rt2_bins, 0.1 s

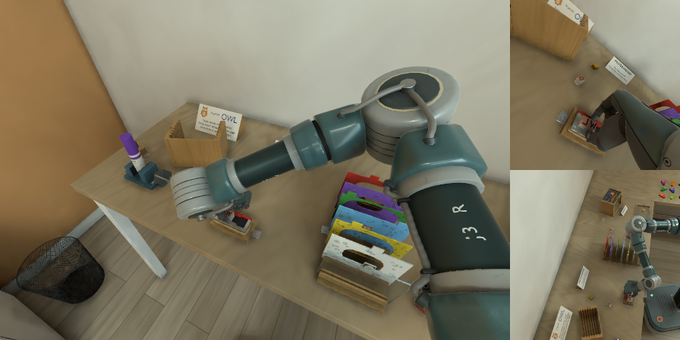R 464 91 851, -1 1 -100, 92 -40 -1, 12, tips 15 26 124, 16 60 126, 7 45 63, -10 42 56, -22 42 51. Base. Camera 135 4 1335, 71 4 -71, 6 -100 0

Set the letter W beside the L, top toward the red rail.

0 137 129 133 128 128 121 211 128 125 128 128 132 128 128 128 129 128 128 128 128 128 129 128 128 128
